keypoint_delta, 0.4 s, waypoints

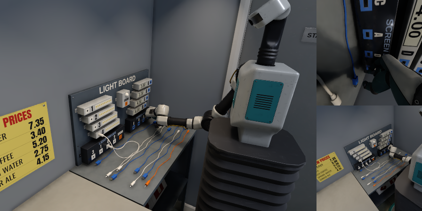R 0 653 1364, 21 65 73, -95 -4 31, 13, tips 15 27 125, 15 66 125, 6 44 74, -10 40 66, -21 39 59. Base. Camera 701, 2 38 93, 100 -6 0

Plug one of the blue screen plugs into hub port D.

R489524530543521443555521465t500500500i500500500m500500500r500500500l500500499 B500500500
